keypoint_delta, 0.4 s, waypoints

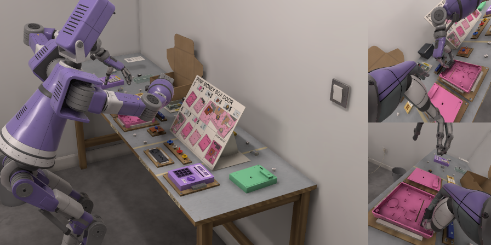R -187 1070 2317, -20 97 -11, -40 2 92, 16, tips 14 26 124, 15 68 125, 6 45 62, -10 43 55. L -340 950 2419, 0 100 1, -100 0 -2, 96, tips 15 12 123, 21 -106 124, 4 -106 125, -13 -107 122. Base. Camera 1122, 0 44 90, 100 0 0

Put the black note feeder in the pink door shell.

R510504508473494502485494474t501510498i502491498m500500500r500500500 L500500500 B500500500
